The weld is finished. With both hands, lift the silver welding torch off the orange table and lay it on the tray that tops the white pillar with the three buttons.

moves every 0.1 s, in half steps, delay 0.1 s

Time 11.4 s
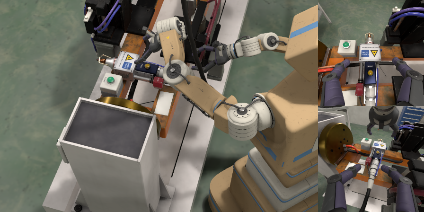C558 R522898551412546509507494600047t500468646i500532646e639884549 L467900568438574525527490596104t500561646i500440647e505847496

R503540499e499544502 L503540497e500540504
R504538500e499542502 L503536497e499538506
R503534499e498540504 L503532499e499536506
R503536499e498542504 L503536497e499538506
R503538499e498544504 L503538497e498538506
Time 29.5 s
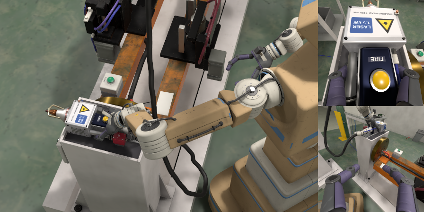C558 R555868512416546470463494593055t500464646i500536646e663844562 L431889473438574526528489596054t500540645i500469643e488801412

Lt500504500i500498500
Lt500510500i500489501
Lt500523500i500473501
Lt500518500i500469500
Lt500508500i500482500
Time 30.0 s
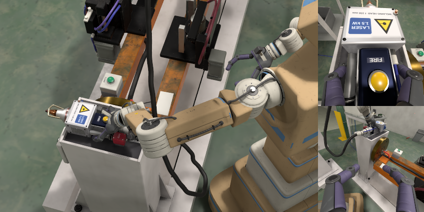C558 R555868513416546470463494593055t500464646i500536646e663844562 L431889474438574525528491596102t500561645i500443646e487801413

L503498499i500497500
hold
Li500503501
hold
hold
hold
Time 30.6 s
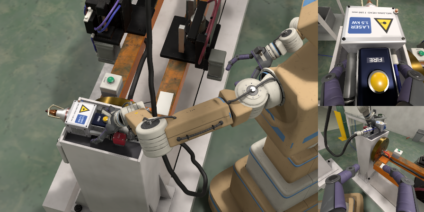C558 R555868512416546470463494593055t500464646i500536646e663844562 L431890474438575525528491596105t500561645i500440646e487801413

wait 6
L503488499
L503472497
L502450494
L500426489
L493410480e517496460
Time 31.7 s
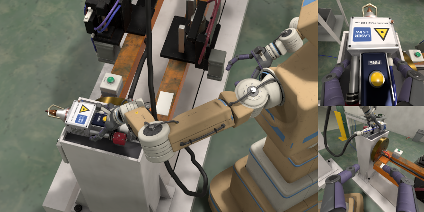C558 R555868512416546470463494593055t500464646i500536646e663844562 L431882473438574525528491596105t500561645i500440647e489801409

L484402471500500500500e518494464
L473412458
L461422444500498500500
R503496499 L453438436
L448454429
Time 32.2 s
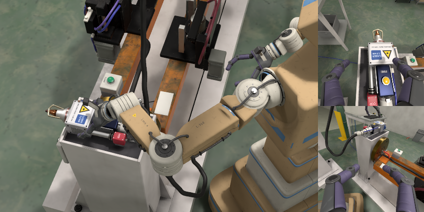C558 R555868512416546470463494593055t500464646i500536646e663844562 L423859462438574526528490596105t500561645i500440647e495801399

L452470434
L467484451502500501500
L480490470
hold
hold
